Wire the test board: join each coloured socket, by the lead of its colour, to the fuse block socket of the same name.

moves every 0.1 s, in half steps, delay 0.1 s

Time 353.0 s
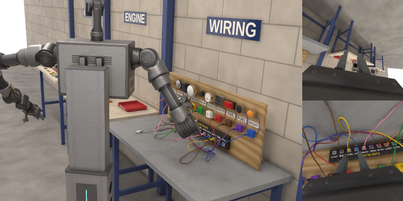C516 R568674738551579534442502582030e549641644 L325682774527570566407500537030e279581706

R427486559486462503500
R429488560485462502500
R431492557486460501500
R435494554486460501500
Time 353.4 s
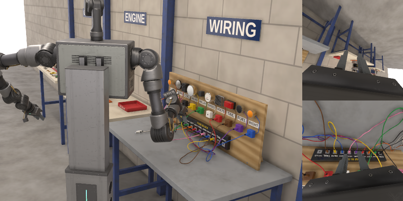C516 R554671749540583538424508564030e519656658 L325682774527571566407500537030e279581706

R434498552487460499500
R436498553487460499500
R439500552487460499500
R441500551488460500500
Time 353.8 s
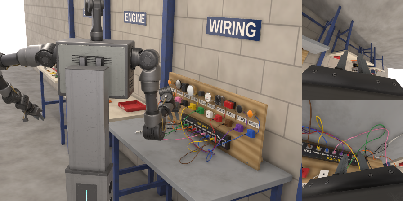C516 R541671759530587539409513540030e509658671 L325682774527570566407500537030e279581706

R443502548489460498500
R446504544489460498500
R448506544488460497500
R449506542490460497500
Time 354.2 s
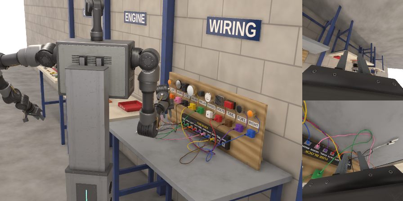C516 R530671769520590539402517512030e501658682 L325682774527570566407500537030e279581706

R451506543490460497500
R455508541490460497500
R456510539490458497500
R457512537492458498500
